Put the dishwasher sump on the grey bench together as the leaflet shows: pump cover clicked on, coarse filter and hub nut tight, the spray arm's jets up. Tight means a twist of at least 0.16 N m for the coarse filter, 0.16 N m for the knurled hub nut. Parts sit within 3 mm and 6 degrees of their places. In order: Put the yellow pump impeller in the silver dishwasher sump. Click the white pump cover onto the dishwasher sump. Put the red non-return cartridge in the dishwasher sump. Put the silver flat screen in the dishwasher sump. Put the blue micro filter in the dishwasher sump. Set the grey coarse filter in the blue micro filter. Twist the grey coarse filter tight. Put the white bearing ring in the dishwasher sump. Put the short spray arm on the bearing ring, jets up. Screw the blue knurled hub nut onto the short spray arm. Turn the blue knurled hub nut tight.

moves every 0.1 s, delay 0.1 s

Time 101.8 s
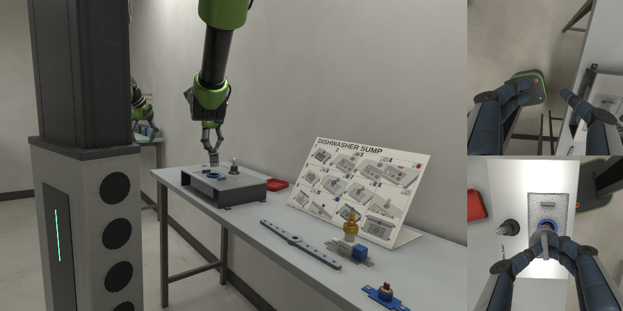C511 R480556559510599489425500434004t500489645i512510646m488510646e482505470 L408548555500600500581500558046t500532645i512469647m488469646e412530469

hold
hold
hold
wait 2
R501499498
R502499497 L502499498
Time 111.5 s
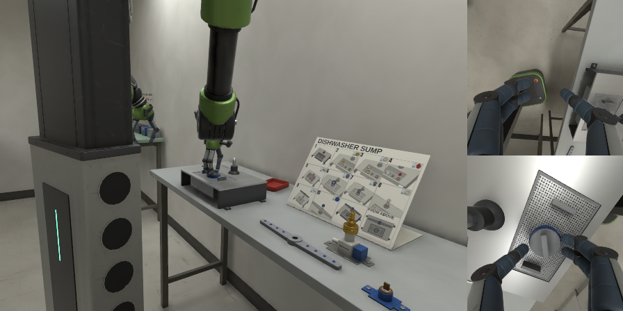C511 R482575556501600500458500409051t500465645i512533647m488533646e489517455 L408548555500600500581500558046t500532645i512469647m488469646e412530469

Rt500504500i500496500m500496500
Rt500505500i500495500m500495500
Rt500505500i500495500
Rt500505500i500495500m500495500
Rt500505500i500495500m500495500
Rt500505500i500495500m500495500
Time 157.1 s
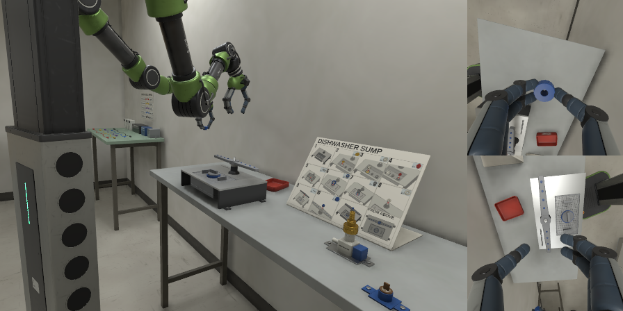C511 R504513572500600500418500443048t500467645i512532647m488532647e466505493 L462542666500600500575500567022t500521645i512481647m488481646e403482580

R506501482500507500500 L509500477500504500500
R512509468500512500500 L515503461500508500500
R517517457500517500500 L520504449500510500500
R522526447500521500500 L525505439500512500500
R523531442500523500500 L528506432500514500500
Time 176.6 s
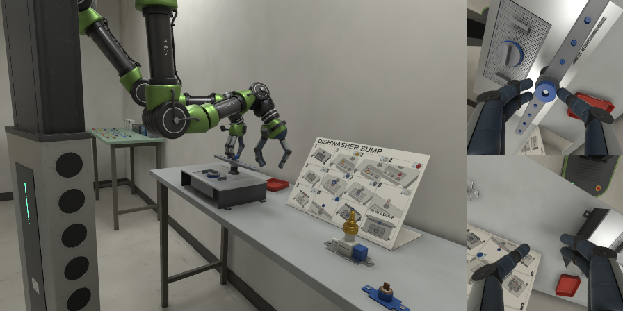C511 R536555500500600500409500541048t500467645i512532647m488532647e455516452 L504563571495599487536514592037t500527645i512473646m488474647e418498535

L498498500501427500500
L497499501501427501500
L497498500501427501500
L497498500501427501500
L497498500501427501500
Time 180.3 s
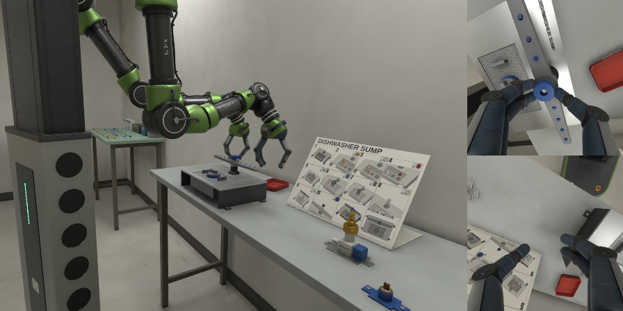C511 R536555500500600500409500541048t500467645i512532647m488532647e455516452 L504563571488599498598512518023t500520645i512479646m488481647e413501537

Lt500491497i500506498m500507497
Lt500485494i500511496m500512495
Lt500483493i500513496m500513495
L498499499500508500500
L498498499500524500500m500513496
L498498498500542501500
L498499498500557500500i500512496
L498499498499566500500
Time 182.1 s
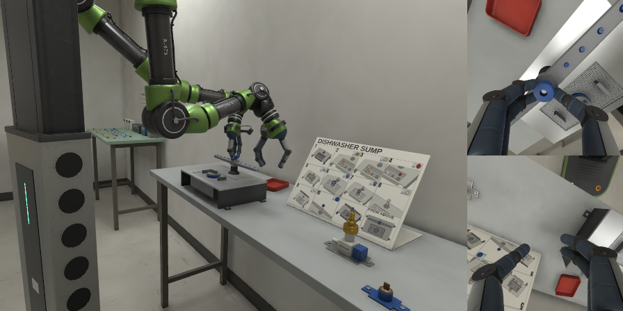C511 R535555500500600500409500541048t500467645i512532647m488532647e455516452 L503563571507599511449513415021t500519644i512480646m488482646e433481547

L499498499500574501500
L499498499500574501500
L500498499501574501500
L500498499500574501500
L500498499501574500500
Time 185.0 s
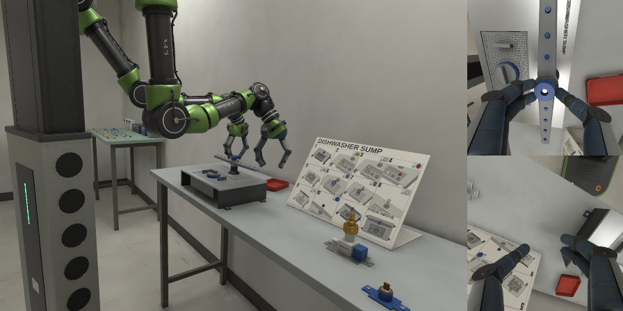C511 R536555500500600500409500541048t500467645i512532647m488532647e455516452 L504563571489599494585512551030t500525645i512477646m488479647e414500536

Li500498500m500496500
hold
L498499500500498500500
L498499500500486500500
L498499500500471500500
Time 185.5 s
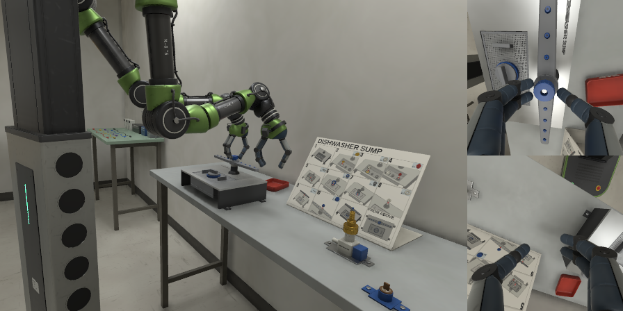C511 R536555500500600500409500541048t500467645i512532647m488532647e455516452 L504563571489599494584513552036t500527645i512474646m488474647e414500536

L498499500500456500500
L497499500500445500500
L497499501501438500500
L497499501501435500500
L498499501501434500500
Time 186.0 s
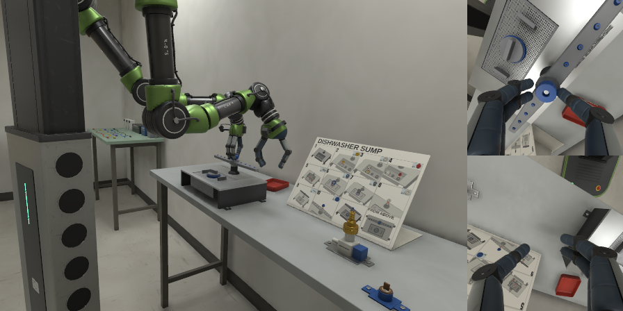C511 R536555500500600500409500541048t500467645i512532647m488532647e455516452 L504563571496599487525514596036t500527645i512474646m488474647e419497535

L498499501501434500500
L498499501501434500500
L498499500501434500500
L497498500501434501500
L497498500501435501500
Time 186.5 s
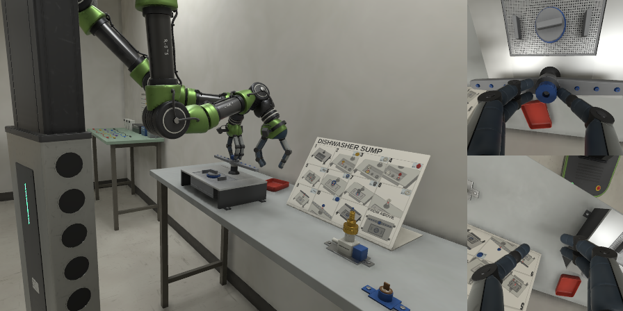C511 R536555500500600500409500541048t500467645i512532647m488532647e455516452 L504564571509599490438513577036t500527645i512474646m488474647e429489538

L497498500500440501500
L496498499500448501500
L497498499500465501500
hold
hold
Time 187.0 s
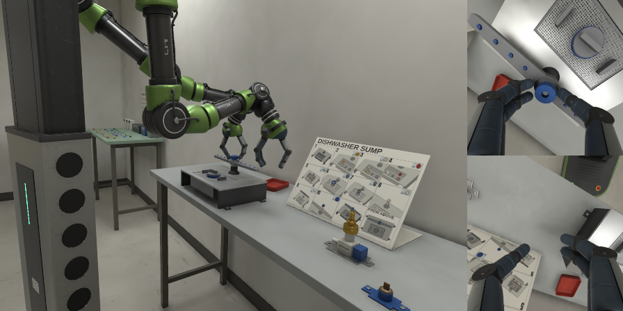C511 R536555500500600500409500541048t500467645i512532647m488532647e455516452 L504563571512599497404512524036t500527645i512474646m488474647e435480542

hold
hold
L498499500
Lt500496500i500505500m500505500
hold
Lm500505500
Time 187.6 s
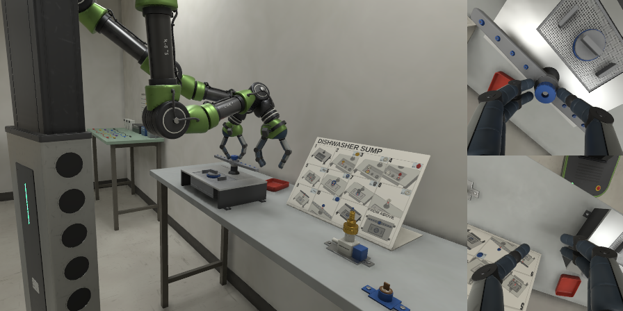C511 R536555500500600500409500541048t500467645i512532647m488532647e455516452 L504563571512599497403512523033t500526645i512476646m488476647e436479542

Lt500496500i500505500m500505500
Li500504500m500505500
Lt500501500i500504500m500505500
Li500504500m500500499
Li500504500m500500499
Li500505500
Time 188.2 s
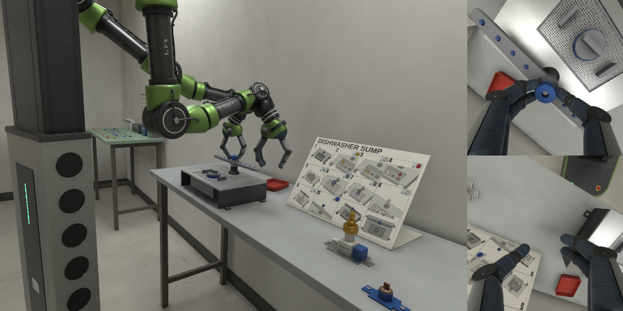C511 R536555500500600500409500541048t500467645i512532647m488532647e455516452 L504563571512599497403512523026t500524645i512483647m488480647e436479542

L497499500t500497499i500503499m500504499
Lt500489497i500508497m500510498
Lt500488496m500510497
L497499500500508500500t500487496i500510496m500511497
L498499501500523499500t500486495i500512495m500513495
L498499501500538499500t500484494i500514494m500515494
L498499501500550499500t500485495i500513495m500514495
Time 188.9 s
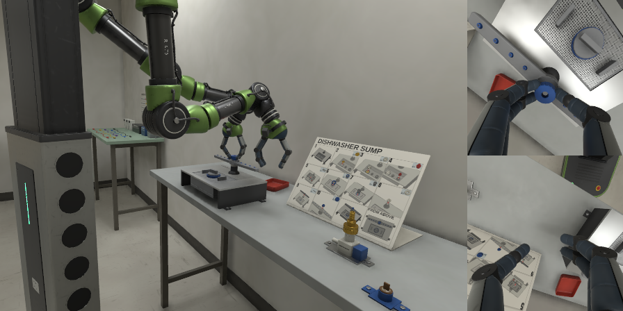C511 R536555500500600500409500541048t500467645i512532647m488532647e455516452 L504563571511599495408512536021t500522644i512485646m488482646e433483540

L499498501500555500500t500484494i500513495m500514495
L499498501501556500500t500485495m500513495
L500499501501554500500
L500499501501552500500
L500498501501548500500
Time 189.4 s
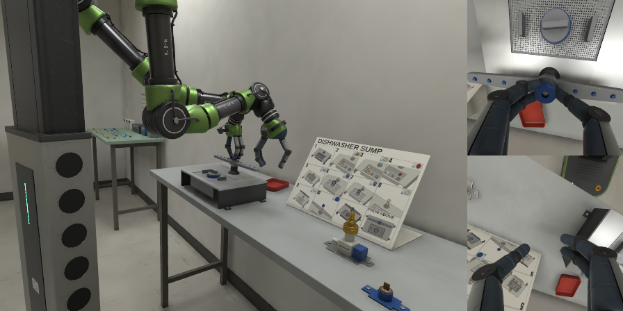C511 R535555500500600500409500541048t500467645i512532647m488532647e455516452 L503564571505599488457513589021t500522644i512485646m488482646e426491537

L500498501500545499500t500483493i500514494m500515494
L500499501500541499500t500480492i500517493m500517493
L501499500500538499500t500478491i500518492m500519493
L501498500500535499500
L501498500500532499500i500519492
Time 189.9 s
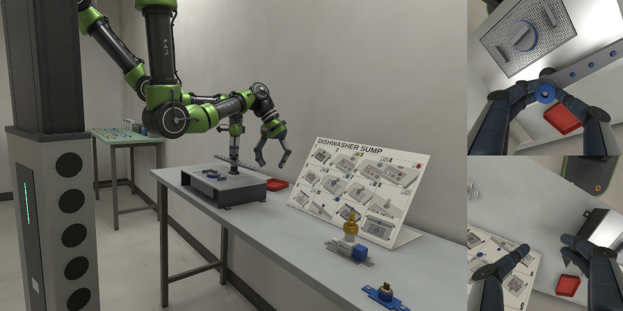C511 R535555500500600500409500541048t500467645i512532647m488532647e455516452 L503564571497599488514513598021t500521644i512484646m488483646e420497535

L501498499500526499500m500518493
L502498499
hold
hold
hold
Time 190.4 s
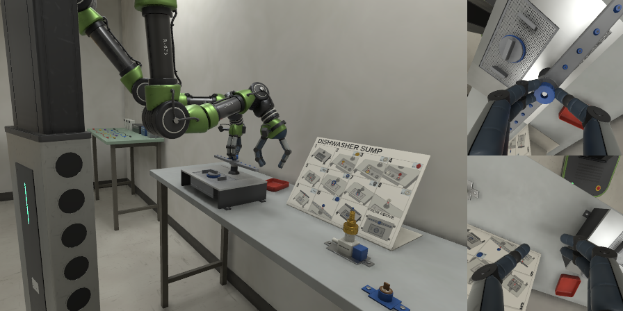C511 R535555500500600500409500541048t500467645i512532647m488532647e455516452 L503563572494599489539512591020t500521644i512485646m488482646e417498535

hold
L501499498499517499500t500480492i500516493
L502499498499534500500t500482493i500515494m500516493
L502499498499548500500t500484494i500514494m500515494
L501499498500550500500t500485495i500516494m500513495
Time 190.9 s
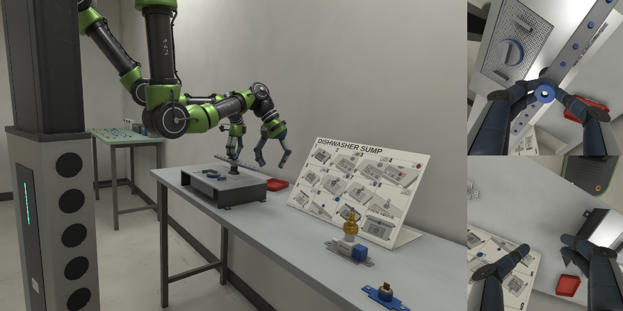C511 R536555500500600500409500541048t500467645i512532647m488532647e455516452 L504563571492599490558513581020t500521644i512483647m488484646e416499535

L499499499500538499500t500486495i500518493m500510496
Lm500508496
Lt500487496i500521492m500506497
Lt500488496m500504498
hold
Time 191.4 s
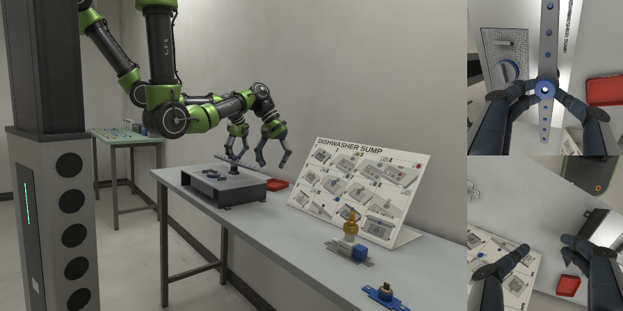C511 R536555500500600500409500541048t500467645i512532647m488532647e455516452 L505563570489599494585512552018t500520644i512481647m488488645e414500536

L497499503500501500500
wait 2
L497498503t500494498i500511496m500502499
Lt500499500i500501500m500499500
Lt500502500i500499500m500498500
Lt500503500i500498500m500497500
L496498503t500504500i500497500m500496500
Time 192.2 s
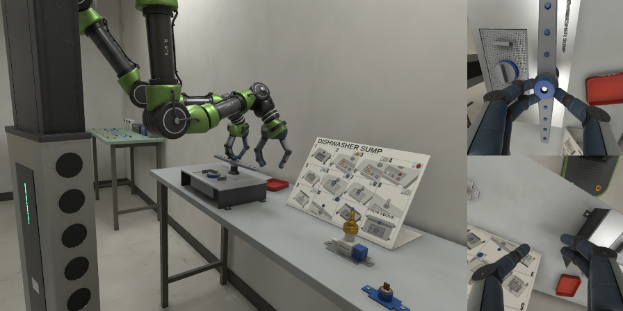C511 R536555500500600500409500541048t500467645i512532647m488532647e455516452 L505563570490599494585512551023t500522644i512477648m488487645e414500536

Lt500507500i500493499m500488500
Lt500505501i500493499m500484501
Li500496499m500483501
Lt500502501m500490501
L498496499t500501501i500501500m500498501
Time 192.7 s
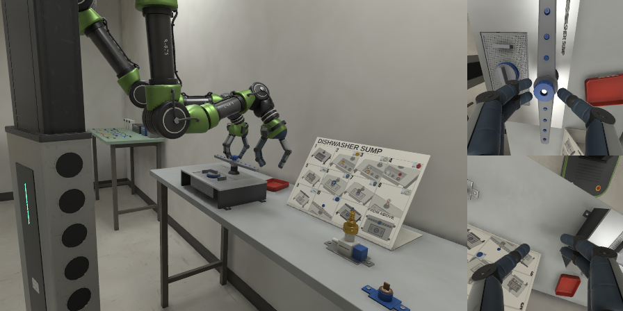C511 R535555501500600500409500541048t500467645i512532647m488532647e455516452 L504563571489599494585512551040t500528645i512471647m488470646e414501536

L499487499m500502501
L497476496500500499500m500503500
L492467491501500498500
L484466483502500496500
L477474475503500494500
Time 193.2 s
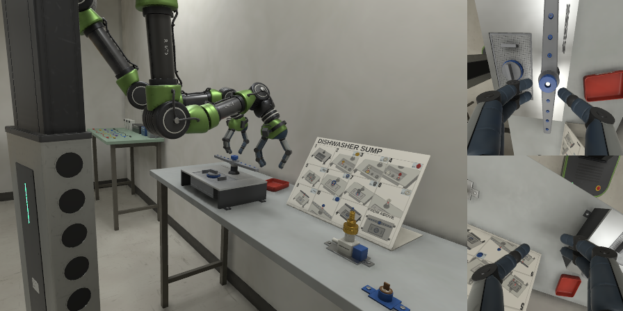C511 R536555500500600500409500541048t500467645i512532647m488532647e455516452 L503554569491600495585510551040t500529645i512472647m488472647e411503534

L474485472504500493500
L476493474504500494500
L482497480503500495500
hold
L495500495
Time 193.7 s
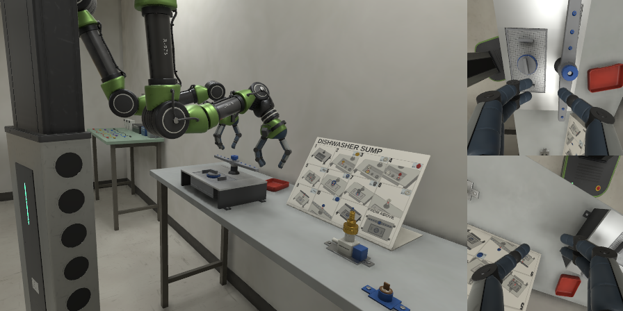C511 R535555500500600500409500541048t500467645i512532647m488532647e455516452 L495550560500600500586500551040t500529645i512472647m488472647e398509527

hold
hold
hold
hold
hold
L485494500500497500500t500505500i500495500m500495500
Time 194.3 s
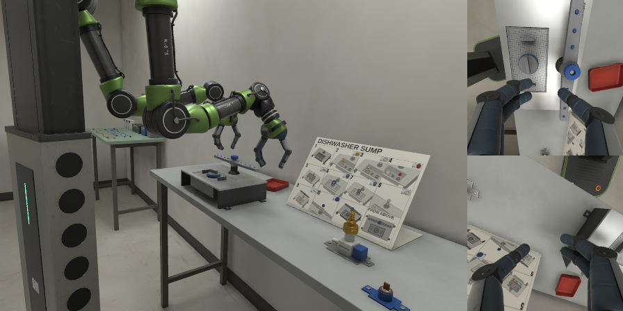C511 R536555500500600500409500541048t500467645i512532647m488532647e455516452 L495550559500600500586500551040t500529645i512472647m488472647e398510527

L471490501500493500500
L460486502500491500500
L455485503500490500500
L454484502500490500500
L457485502500490501500
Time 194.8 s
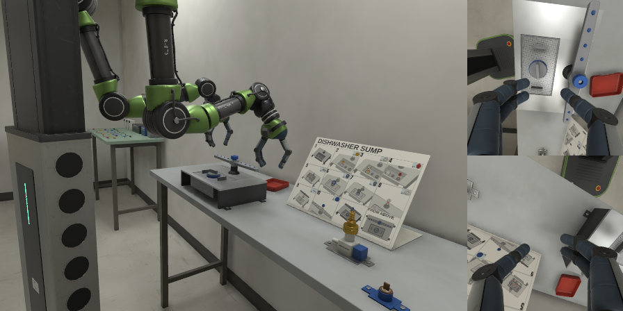C511 R536555500500600500409500541048t500467645i512532647m488532647e455516452 L485547560500600500581500558049t500533645i512468647m488467647e390512525

L469489502
L482494501500496501500
hold
hold
hold
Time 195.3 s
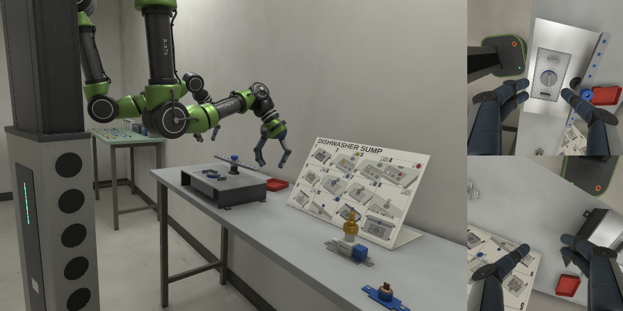C511 R535555500500600500409500541048t500467645i512532647m488532647e455516452 L473543560500600500576501565049t500534645i512467647m488467647e382514524

hold
hold
hold
hold
hold
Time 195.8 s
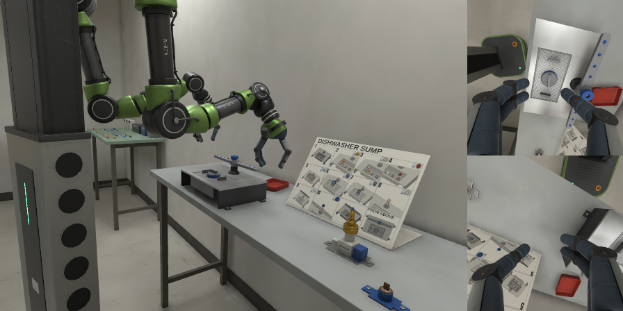C511 R535555500500600500409500541048t500467645i512532647m488532647e455516452 L473543560499600500576501566049t500534645i512467647m488467647e382514524

hold
hold
hold
hold
hold
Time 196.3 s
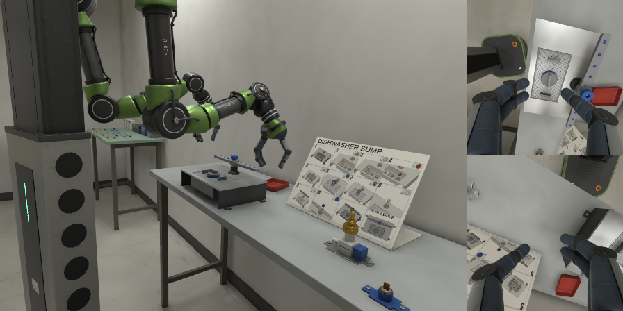C511 R536555500500600500409500541048t500467645i512532647m488532647e455516452 L473543560499600500576501566049t500534645i512467647m488467647e382514524

done
